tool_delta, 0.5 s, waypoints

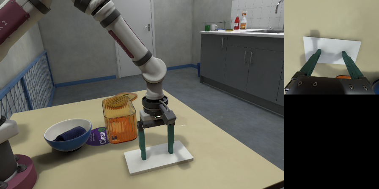R 20 364 480, 0 100 0, -97 0 -26, 72. Camera 1134, -2 35 94, 100 7 0

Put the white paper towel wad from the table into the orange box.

R500500504500500500490
